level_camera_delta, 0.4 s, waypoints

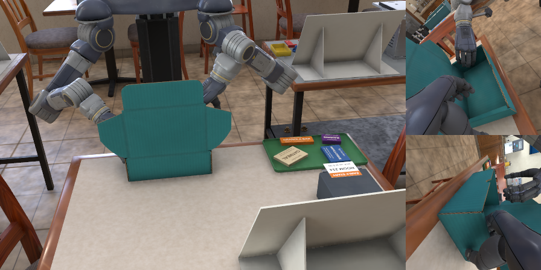R -234 636 989, 14 79 -59, 99 -6 16, 11, tips 13 34 124, 21 60 125, 4 61 125, -12 62 121, -27 62 110. L -19 557 1040, 6 100 1, 95 -6 29, 79, tips 15 -1 124, 21 -94 125, 4 -94 125, -13 -93 121, -27 -92 108. Base. Camera 1428, -2 50 87, 100 4 0

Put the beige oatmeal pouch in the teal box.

R498442508531504510541t501478500i500521500m500521500r500520500l500521500 L539497502499464501500t500500500i500500499m500501500r500500500l500498499 B500500500
